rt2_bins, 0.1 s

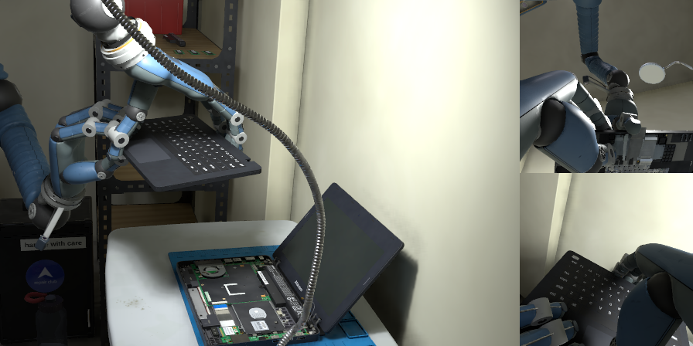R 583 -217 946, 1 16 -99, 97 25 5, 154, tips 28 -34 186, 37 184 189, 7 182 191, -22 183 185. L 500 -189 950, 80 -50 32, 40 6 -91, 5, tips 27 -61 197, 36 -93 199, 7 -90 199, -22 -87 193. Camera 430 -1390 1310, 25 91 -33, 97 -24 7

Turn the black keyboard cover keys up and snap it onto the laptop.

0 128 128 128 128 128 128 0 128 128 128 128 128 128 128 128 128 128 128 128 128 128 128 128 128 128 216 128 131 128 128 128 128 128 127 128 128 127 128
